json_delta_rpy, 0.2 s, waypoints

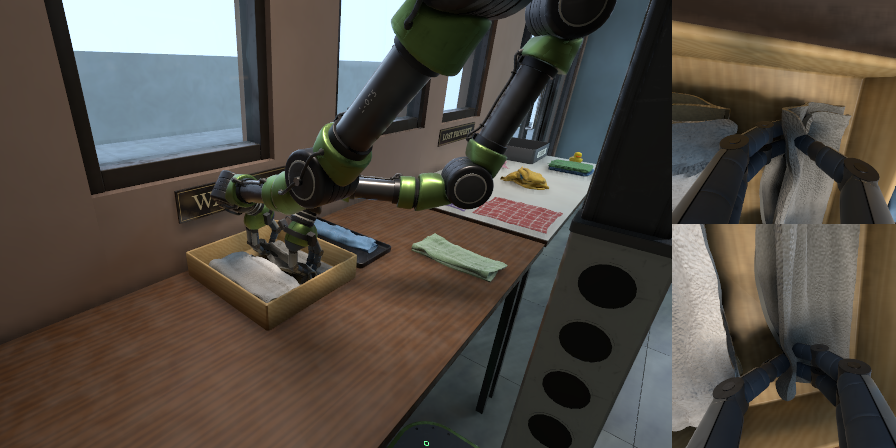R 482 73 37, 4 -17 -98, -2 -99 17, 2, tips 0 -2 144, 12 17 146, -12 17 146. L 651 64 36, 5 -17 -98, -2 -98 17, 4, tips 0 18 143, 12 -3 147, -12 -2 146. Base. Camera -102 675 546, 57 -71 -41, -77 -64 4

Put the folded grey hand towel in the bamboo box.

{"right": {"position": {"x": -0.1, "y": -0.1, "z": 0.0}, "grip": 0.00, "thumb": {"thumb_x": 0.0, "thumb_y": 3.0, "thumb_z": -5.0}, "index": {"index_x": 0.0, "index_y": -9.0, "index_z": -4.0}, "middle": {"middle_x": 0.0, "middle_y": -8.0, "middle_z": -3.0}}, "left": {"position": {"x": -0.1, "y": -0.3, "z": -0.1}, "rotation": {"roll": 0.0, "pitch": 0.1, "yaw": 0.0}, "grip": 0.00, "thumb": {"thumb_x": 0.0, "thumb_y": -9.0, "thumb_z": -3.0}, "index": {"index_x": 0.0, "index_y": 3.0, "index_z": -5.0}, "middle": {"middle_x": 0.0, "middle_y": 0.0, "middle_z": -3.0}}, "base": {"forward": 0.0, "left": 0.1, "turn_left": 0.0}}
